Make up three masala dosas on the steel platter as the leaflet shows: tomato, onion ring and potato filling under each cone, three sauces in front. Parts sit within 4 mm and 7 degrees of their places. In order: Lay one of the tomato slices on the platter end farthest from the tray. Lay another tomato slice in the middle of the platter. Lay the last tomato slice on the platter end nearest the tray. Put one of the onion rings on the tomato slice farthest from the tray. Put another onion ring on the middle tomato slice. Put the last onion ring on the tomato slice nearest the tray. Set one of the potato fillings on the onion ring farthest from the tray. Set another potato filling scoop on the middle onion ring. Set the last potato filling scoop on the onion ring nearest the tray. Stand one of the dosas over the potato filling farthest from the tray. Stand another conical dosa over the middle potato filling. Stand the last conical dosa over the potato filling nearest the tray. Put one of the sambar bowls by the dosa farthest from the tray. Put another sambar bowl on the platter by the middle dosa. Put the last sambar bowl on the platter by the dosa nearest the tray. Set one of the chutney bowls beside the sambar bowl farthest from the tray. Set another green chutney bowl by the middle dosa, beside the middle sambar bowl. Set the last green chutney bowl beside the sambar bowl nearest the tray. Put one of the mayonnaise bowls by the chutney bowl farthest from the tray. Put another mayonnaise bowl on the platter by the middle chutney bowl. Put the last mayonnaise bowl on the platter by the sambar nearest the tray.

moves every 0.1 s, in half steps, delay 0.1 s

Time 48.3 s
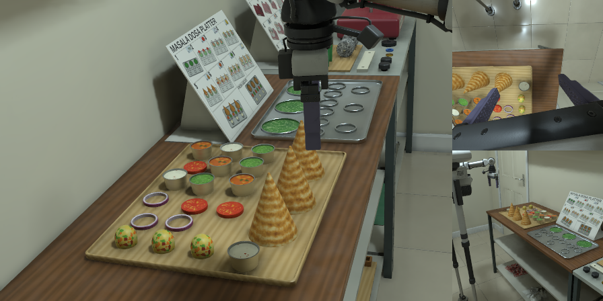C524 R524590459501600500486500401110e594547404

hold
B501498499
B505493495
B511485490
B516477486
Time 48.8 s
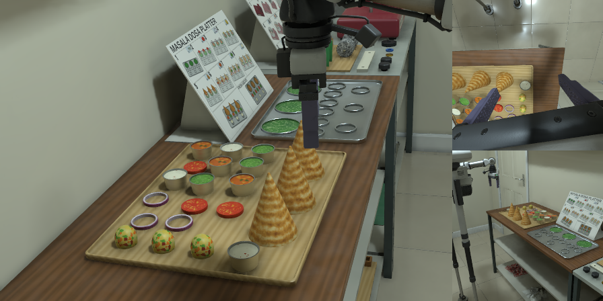C524 R522590464501600500484500401110e592547408

B520470482
B524465479
B526462476
B528460474
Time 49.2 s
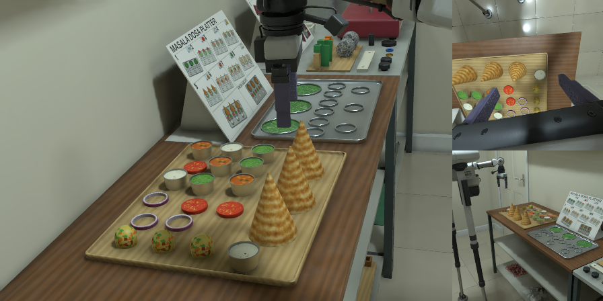C524 R515590489501600500479500402110e580547429

B528459474
B527459475
B525462476
B523466478
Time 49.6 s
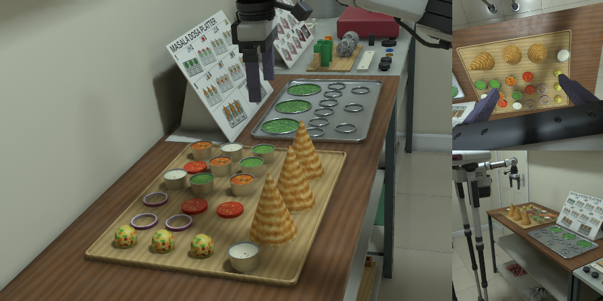C524 R507590521501600500471500404110e568547455

B520471482
B516477486
B511485491
B505493495
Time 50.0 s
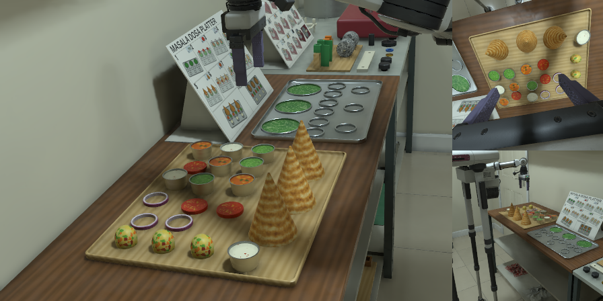C524 R504590540501600499467500406110e562547471

hold
hold
hold
hold
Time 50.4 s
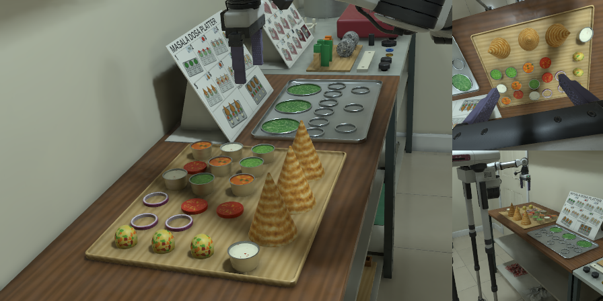C524 R504590540501600500467500406110e562547472

R494518495500498500460
R488540489500494500460
R482566481500492500460
R476584476500490500464
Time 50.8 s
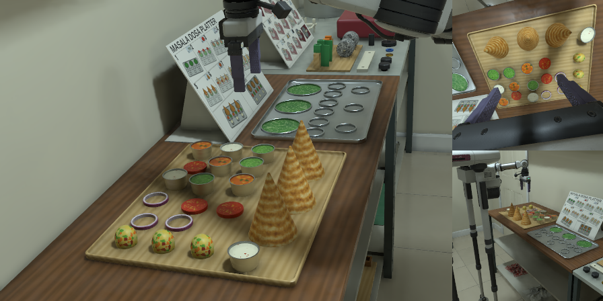C524 R502598538501600500470500405090e562551471

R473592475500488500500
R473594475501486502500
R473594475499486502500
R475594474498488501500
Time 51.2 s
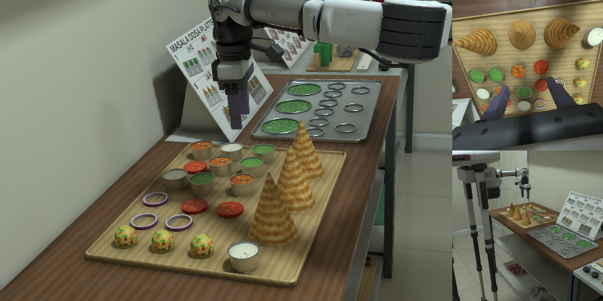C524 R496618532501600500479500402069e561561469

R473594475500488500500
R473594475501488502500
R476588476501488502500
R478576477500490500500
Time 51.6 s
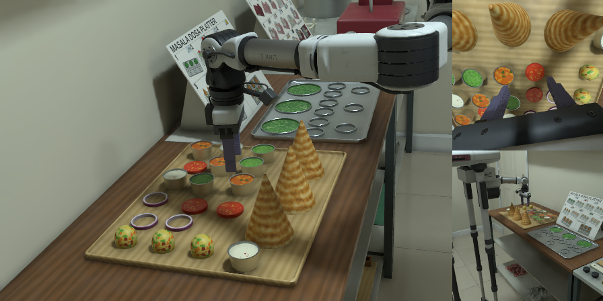C524 R491637527500600500488500401069e560570469

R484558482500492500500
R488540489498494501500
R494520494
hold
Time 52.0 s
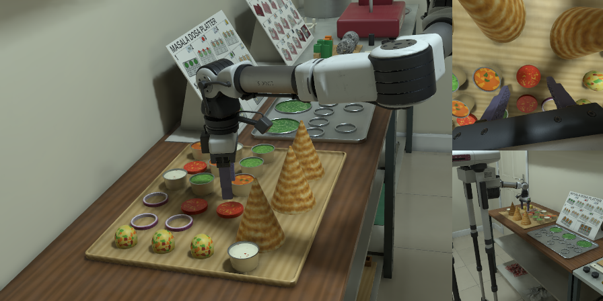C524 R488646524501600499492499400069e559575469

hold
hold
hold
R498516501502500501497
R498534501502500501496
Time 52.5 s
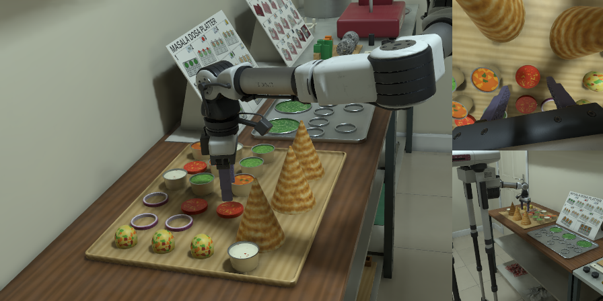C524 R488647524500600500492500400069e559575469

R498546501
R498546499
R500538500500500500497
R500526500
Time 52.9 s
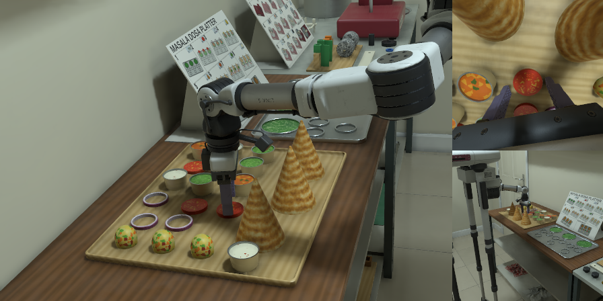C524 R487656524500600500493500400062e558580470

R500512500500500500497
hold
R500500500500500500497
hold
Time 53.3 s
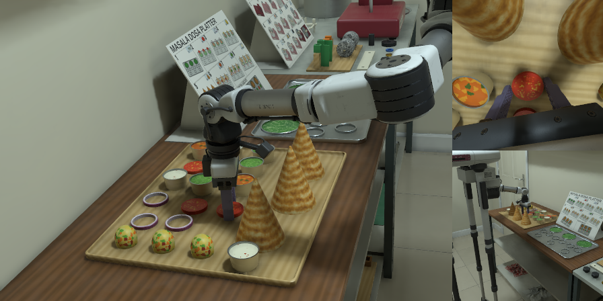C524 R487658524500600500493500400057e558581470

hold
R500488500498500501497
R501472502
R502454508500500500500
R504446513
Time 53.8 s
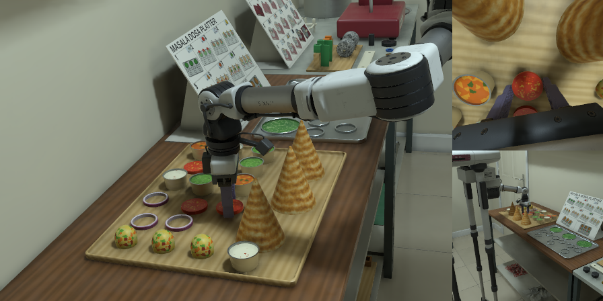C524 R488654525500600500493500400055e558578470

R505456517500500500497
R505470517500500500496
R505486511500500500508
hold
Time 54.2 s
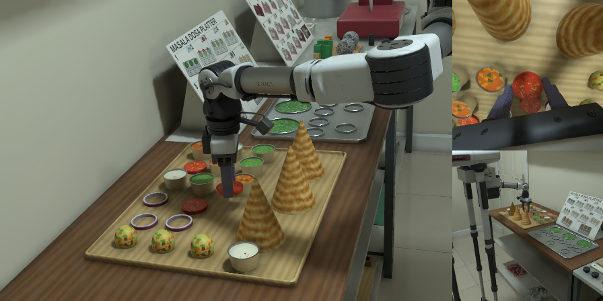C524 R489646528500600500493500400053e558574470

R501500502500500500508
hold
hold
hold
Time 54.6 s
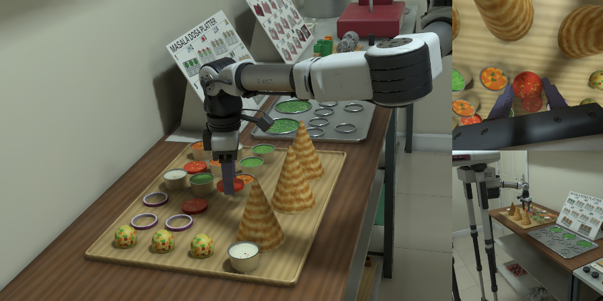C524 R489646528500600500493500400053e558574470

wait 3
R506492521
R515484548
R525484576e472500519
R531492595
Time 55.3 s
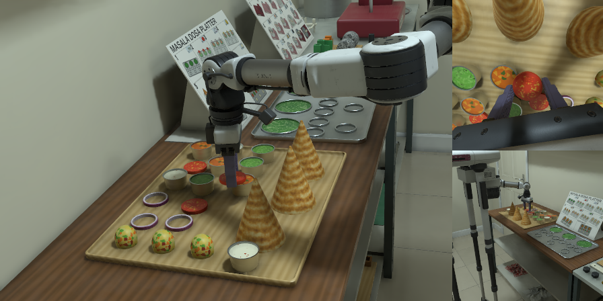C524 R492643537500600500493500400053e554573472

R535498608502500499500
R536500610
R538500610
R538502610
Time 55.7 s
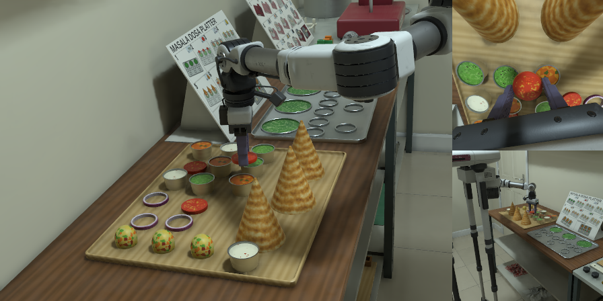C524 R499643559500600500493500400053e544574481

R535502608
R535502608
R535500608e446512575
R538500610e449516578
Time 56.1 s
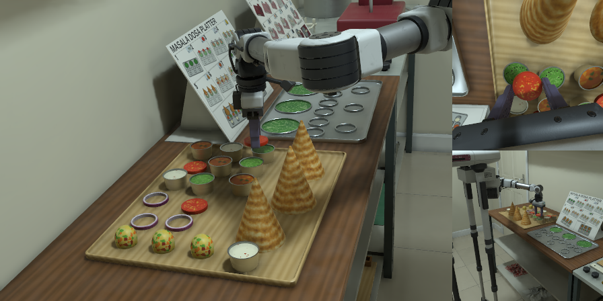C524 R507644582500600500493500400053e532575496

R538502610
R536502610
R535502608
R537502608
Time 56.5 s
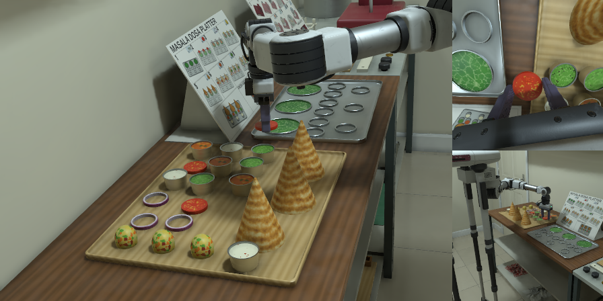C524 R515644605500600499493499400053e522576515

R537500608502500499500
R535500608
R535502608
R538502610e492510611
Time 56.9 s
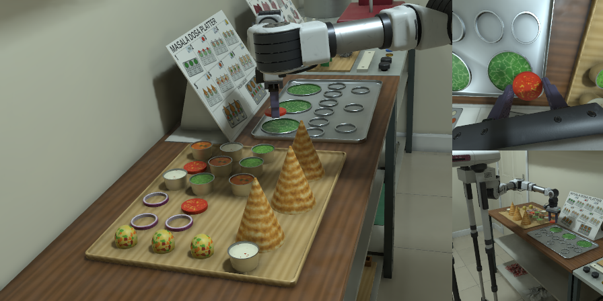C524 R522644628500600500493500400053e517577537

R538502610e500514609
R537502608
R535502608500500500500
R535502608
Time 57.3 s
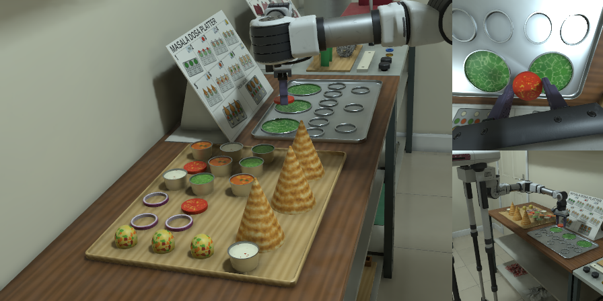C524 R530645651500600500493500400053e518579561

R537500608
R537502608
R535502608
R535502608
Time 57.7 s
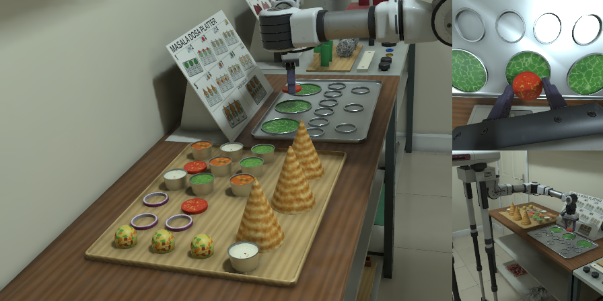C524 R538645674500600499493499400053e526579584

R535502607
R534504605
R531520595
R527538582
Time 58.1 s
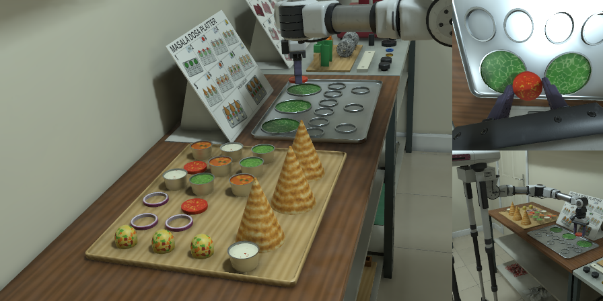C524 R545646695500600500493500400053e539580605

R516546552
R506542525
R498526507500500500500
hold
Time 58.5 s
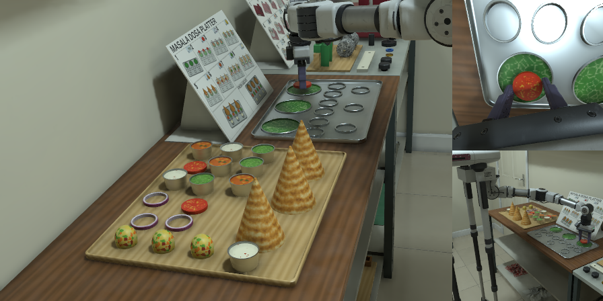C524 R548654703500600500493500400053e548584613

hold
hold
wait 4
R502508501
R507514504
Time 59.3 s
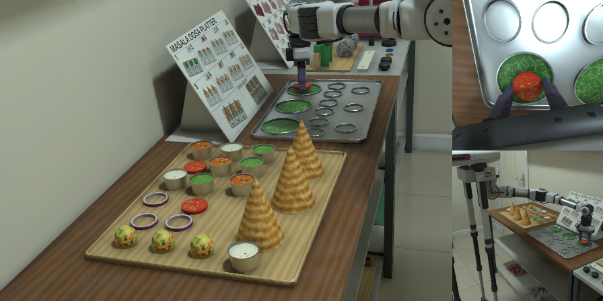C524 R547654703500600500493500400053e548585613

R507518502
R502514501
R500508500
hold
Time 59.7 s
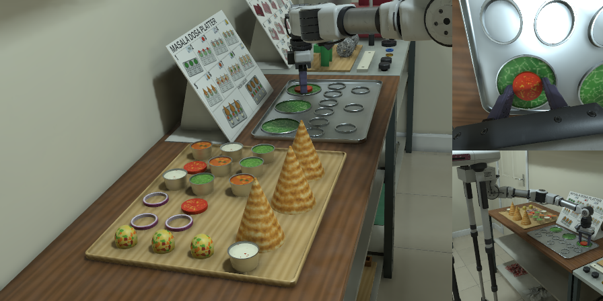C524 R548657703500600500493500400053e549586613

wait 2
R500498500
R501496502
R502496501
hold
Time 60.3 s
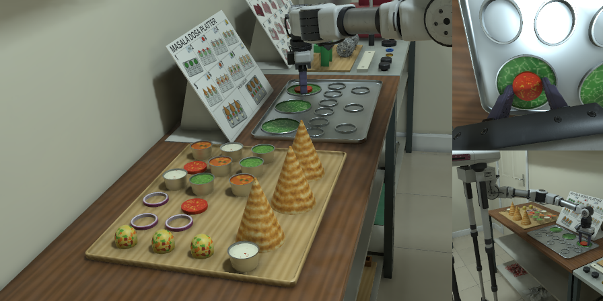C524 R548657703500600500493500400053e549586614

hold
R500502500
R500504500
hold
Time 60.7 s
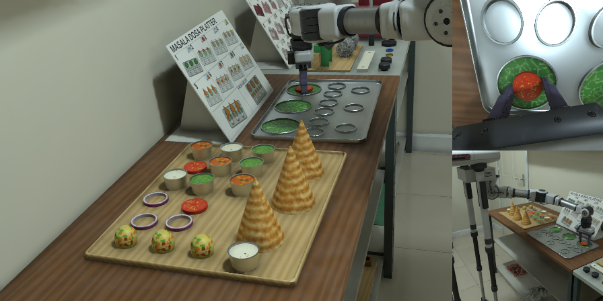C524 R549657703500600500493500400053e549586613

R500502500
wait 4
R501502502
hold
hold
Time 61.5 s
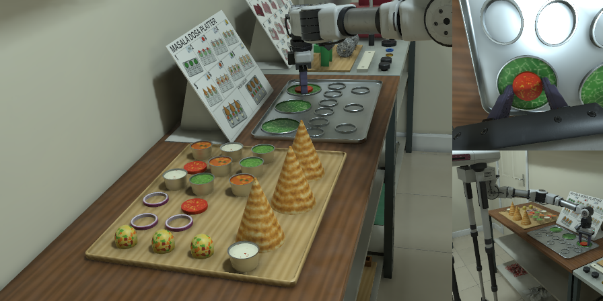C524 R549658703500600500493500400053e549586614

hold
R502502499500500500516
hold
R500502500
hold
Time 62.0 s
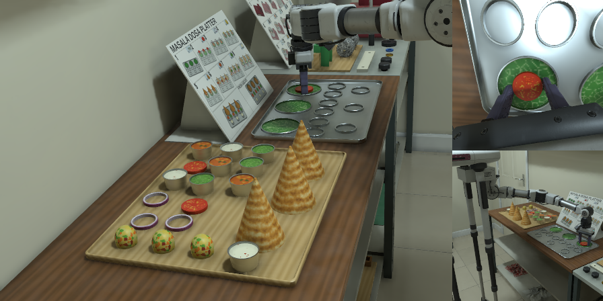C524 R549658703500600500493500400069e549586614

hold
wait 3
R499476498
R495452491
R484436467500496500500
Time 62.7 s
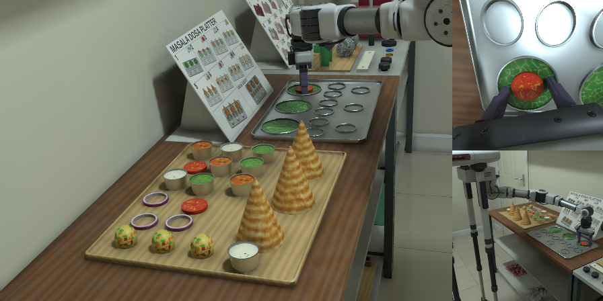C524 R549655703500600500492500400069e547584613

R471440438500494500500e433474437
R460460416500492500500e423486411
R456484403500492500500
R452496398500490500500
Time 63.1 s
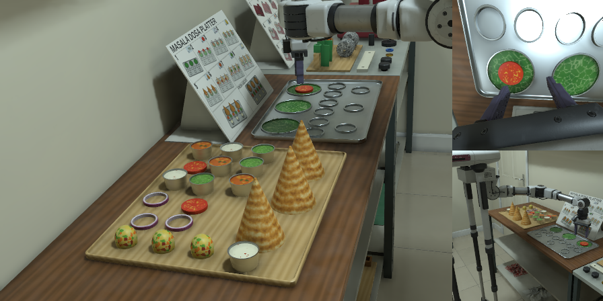C524 R542645689500600500497500400069e533580596

R451500396499490498500
R451500396499490498500
R453500395499492498500
R451500396500492500500
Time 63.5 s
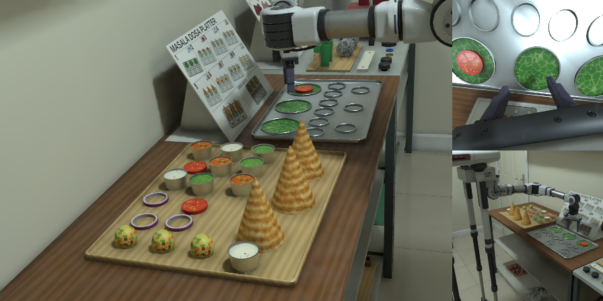C524 R532645668500600501504501400069e522579574

R451498396498490501500
R452500398498490501500
R454500397499492498500e487504395
R452498398499492498500
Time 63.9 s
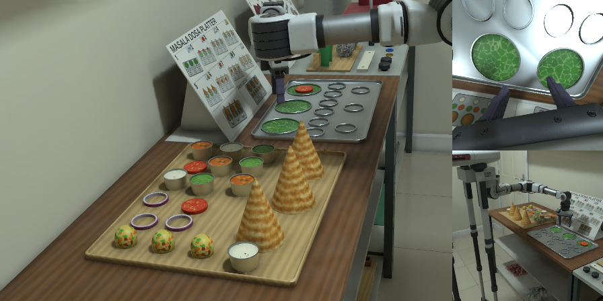C524 R522645646499600500510500401069e517579552

R452498398500490500500
R452498398498490501500
R452500398498492501500
R452498398500492500500
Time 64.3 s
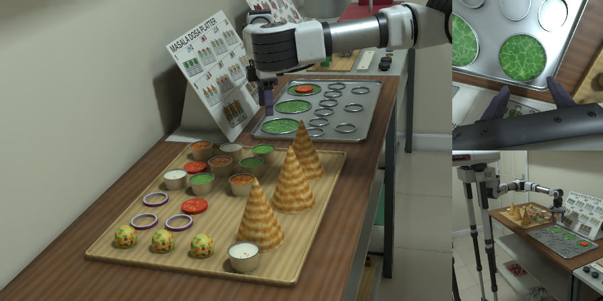C524 R512644624500600500517500401069e518578531

R454498397500492500500
R454500397498490499500e524502415
R452500398498490499500
R452500398500490500500
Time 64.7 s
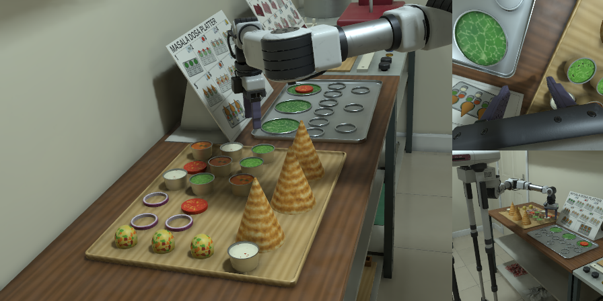C524 R502644603500600500523500403069e523578512

R451498396500492500500
R454500397500492500500
R454500397498490501500
R452500398498490501500
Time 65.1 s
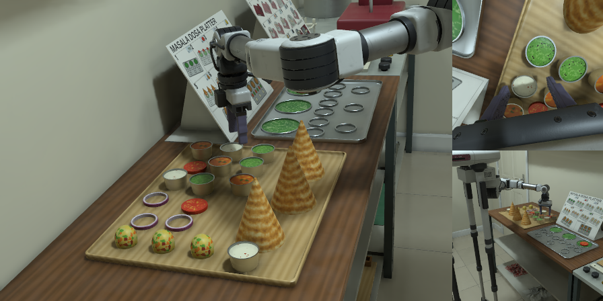C524 R492644581500600501529501404069e531576497

R451498396498492501500e535500450
R454498397500492500500
R454498397500490500500
R452498398500490500500
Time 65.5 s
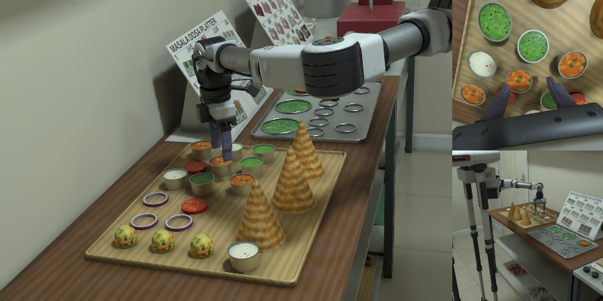C524 R482644560500600500535500406069e539576487

R452502398498492501500
R456506403498492501500
R461510412500492500500
R469512434500494500500
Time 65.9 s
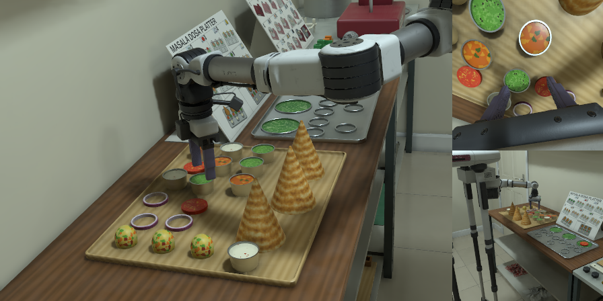C524 R473644539500600500541500409069e543576482

R480514456500496500500
R489508478
hold
R500500500
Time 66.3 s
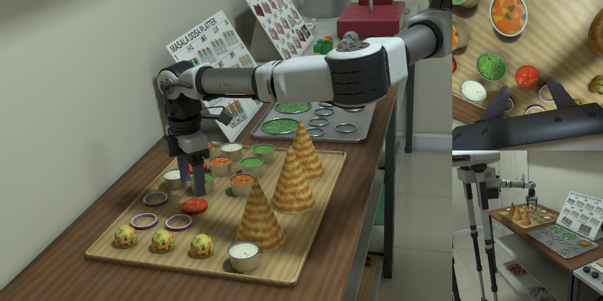C524 R469646531500600501543500410069e544577481

hold
R500502500498500501497
R498516501498500501496
R498532501500500500500
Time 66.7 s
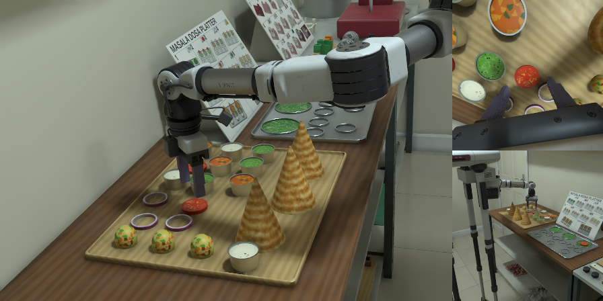C524 R469647531500600500543500410065e544577481

R500544500500500500497
R500546500
R501536502500500500497
R500526500
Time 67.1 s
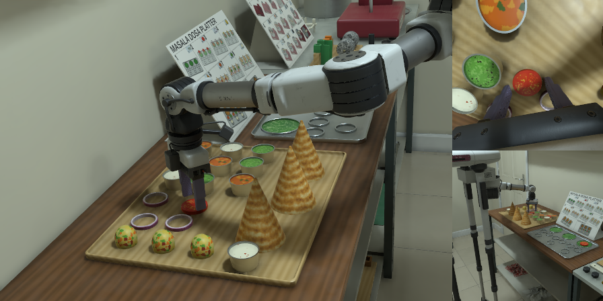C524 R469656531500600500543500410059e543581482

R500514500500500500497
hold
R500502500500500500497
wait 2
R500488500e505502496
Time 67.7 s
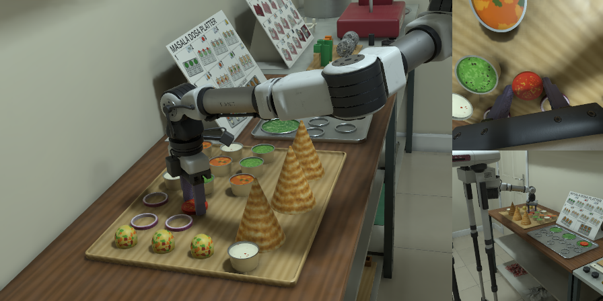C524 R469658531500600500543500410055e543582482

R501472502
R502452506500500500497
R505442511500500500496
R507450517500500500508
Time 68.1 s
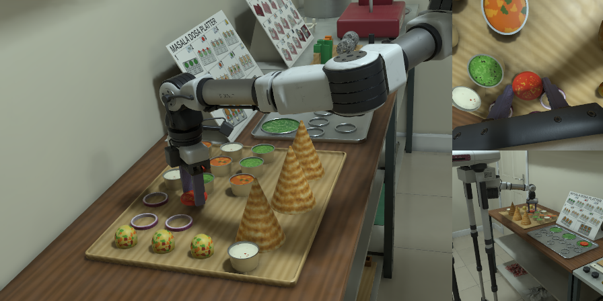C524 R469649532500600500543500410054e544579482

R510468518
R506484513500500500508
hold
hold
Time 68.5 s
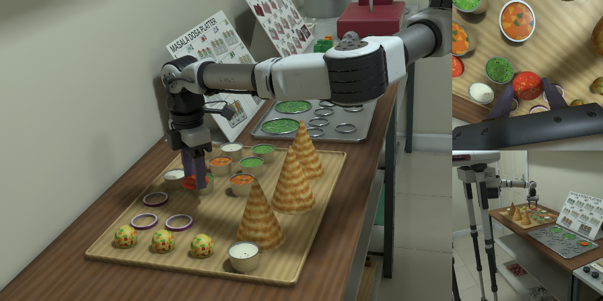C524 R470645535500600500543500410053e544576482

hold
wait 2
R510494520
R522490544
R534490571
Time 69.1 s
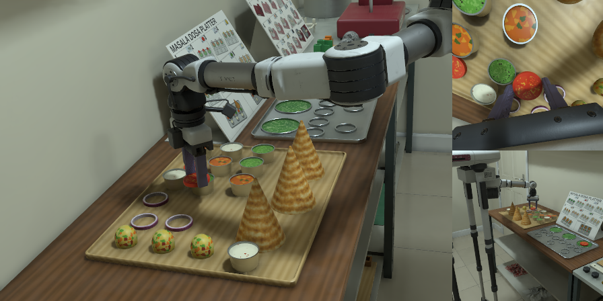C524 R473644539500600500543500410053e543576482

R541494588502500499500
R547498599
R549500600
R549502600
